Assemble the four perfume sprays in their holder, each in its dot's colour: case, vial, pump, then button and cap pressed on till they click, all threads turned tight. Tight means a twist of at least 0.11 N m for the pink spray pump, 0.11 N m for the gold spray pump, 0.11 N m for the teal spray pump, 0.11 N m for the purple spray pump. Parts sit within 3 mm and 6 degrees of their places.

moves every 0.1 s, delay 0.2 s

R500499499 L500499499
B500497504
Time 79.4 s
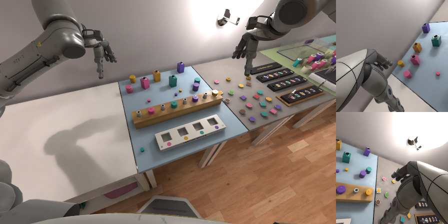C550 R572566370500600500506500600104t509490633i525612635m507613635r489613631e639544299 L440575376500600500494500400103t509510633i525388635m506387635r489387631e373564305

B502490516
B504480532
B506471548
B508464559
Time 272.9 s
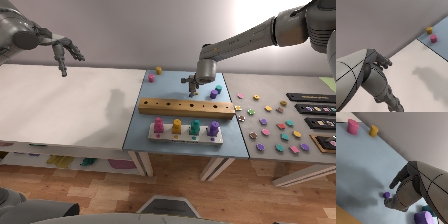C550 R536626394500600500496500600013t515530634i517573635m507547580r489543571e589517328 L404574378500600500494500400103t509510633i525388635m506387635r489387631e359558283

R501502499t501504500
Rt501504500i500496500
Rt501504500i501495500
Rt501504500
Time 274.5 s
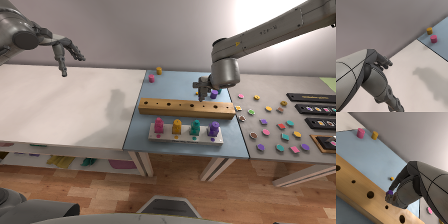C550 R543608366500600501496499600002t517538634i517565635m507547573r489544564e602500316 L404574378500600500494500400103t509510633i525388635m506387635r489387631e359558283

R514482446t501510497m500500497r500501498e520484475
R514488448t501510497m500501498r500501499e518489478
R513494452t501510497m500501498r500502499e515493482
R510499461t501510497e511498489
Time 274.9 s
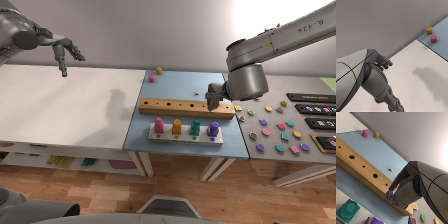C550 R549601345500600501496499600002t517538634i517565635m507547569r489545561e612493305 L404574378500600500494500400103t509510633i525388635m506387635r489387631e359558283

R507502471t501510497e507501495
R504502484t501510497e503501499
Rt501510497e500501500
R501500498t501510497
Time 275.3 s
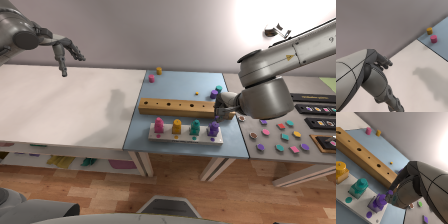C550 R552600331500600501495499600002t517538634i517565635m507548568r489547560e617491300 L404574379500600500494500400103t509510633i525388635m506387635r489387631e359558283

Rt501510497
R501501498t500510497
R501505498t500510497
R501510498t500510497
R501510499t500510496
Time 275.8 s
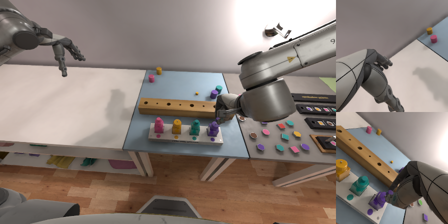C550 R552601330500600500496500600002t517538634i517565635m507548568r489547560e617491300 L404574378500600500494500400103t509510633i525388635m506387635r489387631e359558283

R501507499t500510496
R500506499t500510497
R500505498t500510497
Rt500510497
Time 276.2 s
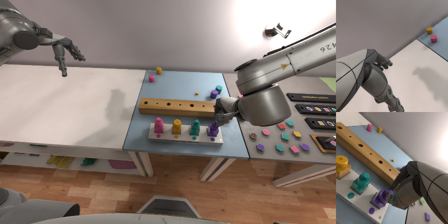C550 R552605330500600500496500600002t517538633i517565635m507548568r489547560e617494302 L404574378500600500494500400103t509510633i525388635m506387635r489387631e359558283

R501501499t500510497
Rt500510497
Rt500510497
Rt500508498i501493498
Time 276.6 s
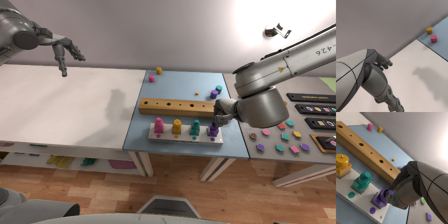C550 R552606330500600500496500600002t517538634i517565635m507548568r489547560e616495304 L404574378500600500494500400103t509510633i525388635m506387635r489387631e359558283

Rt500503499i500497499
Rt500499500i500501500
R501499499500499500500
Rt500499500i500501500
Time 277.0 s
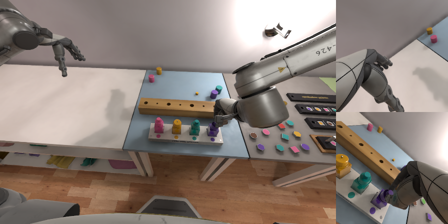C550 R552606330500600500496500600003t516538634i517566635m507548568r489547560e616495304 L404574378500600500494500400103t509510633i525388635m506387635r489387631e359558283

Ri500501500
R501499499500499500500t500497500i500503500
R501498499t499492500i500507500m500499503r500499503
R501496499t498491500i499508500m500499505r500497506
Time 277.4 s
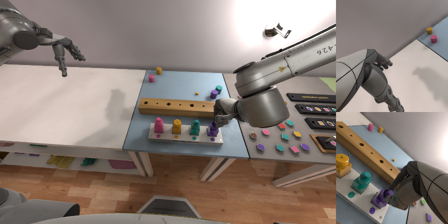C550 R552606330500600500495500600005t516536634i517567635m507548568r489547560e617495304 L404574378500600500494500400103t509510633i525388635m506387635r489387631e359558283

R500491499t499493500m500498508r500497507
R500487501m500499508r500498507
R500488507t500498500m500500503r500499505e501490493
R500494512m500500502e498493498
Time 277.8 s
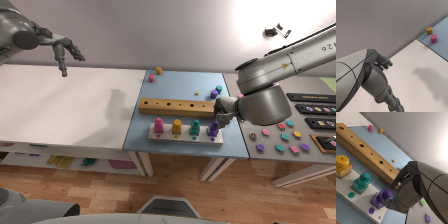C550 R552603330500600500494500600017t515527634i516576635m507546574r489544567e617494302 L404574378500600500494500400103t509510633i525388635m506387635r489387631e359558283

R500500515m500500502r500500502
R500505513
R501508508m500500502
R501510502m500501502
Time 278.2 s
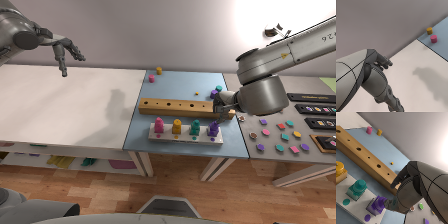C550 R552602335500600500494500600019t515526634i516576635m507546578r489543571e616491301 L404574379500600500494500400103t509510633i525388635m506387635r489387631e359558283

R501511499
R502513499
R502515500t500502501
R502516500
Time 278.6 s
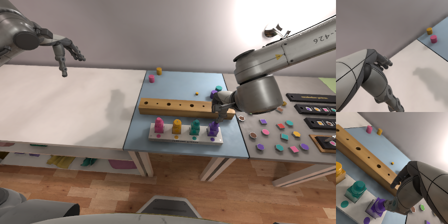C550 R552603337500600499494501600020t514525633i516576635m507547580r489543571e616493303 L404574379500600500494500400103t509510633i525388635m506387635r489387631e359558284

hold
R502516500502500500500t500502502
hold
Rt500503502
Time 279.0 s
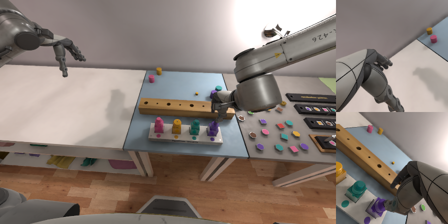C550 R551603338500600498493502600020t514525633i516576635m507547580r489543571e616493304 L404574379500600500494500400103t509510633i525388635m506387635r489387631e359559284

R503516498
R503515498
R503508498
R503501501t500503500
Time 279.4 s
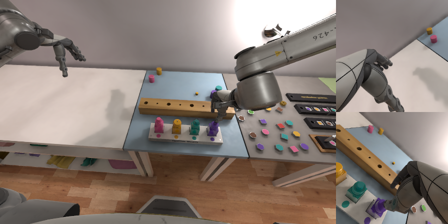C550 R551603338500600497493503600020t514525635i516576635m507547580r489543571e616493303 L404574379500600500494500400103t509510633i525388635m506387635r489387631e359558284

R501498513e497500503
R499498527t501504499e492500507
R497504540503501500500t501505499e488505515
R497510548t500500499e485511521
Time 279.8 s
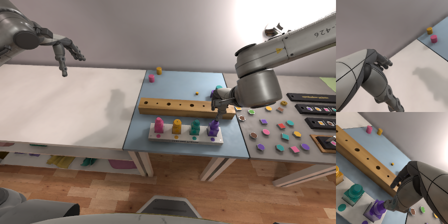C550 R551602341500600498493502600020t514526635i516576635m507547580r489543571e616492302 L404574379500600500494500400103t509510633i525388635m506387635r489387631e359558283

R496514552t500498500
R497515552
R497515551501501501500
R497515552
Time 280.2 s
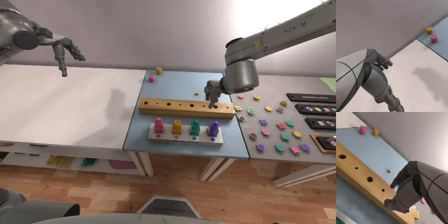C550 R549607360500600499494501600018t515527634i516576635m507547580r489543571e610495309 L404574378500600500494500400103t509510633i525388635m506387635r489387631e359558283

R496517552e478522524
R496519550
R497520546
R498520540501501500500
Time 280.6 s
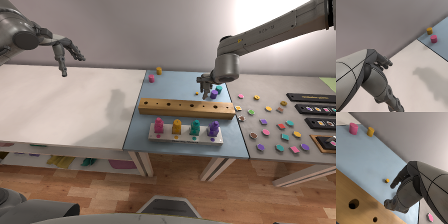C550 R547614381500600499495501600019t515526634i516576635m507547580r489543571e602503318 L404574378500600500494500400103t509510633i525388635m506387635r489387631e359558283

R498517531
R499513522
R500507511
hold
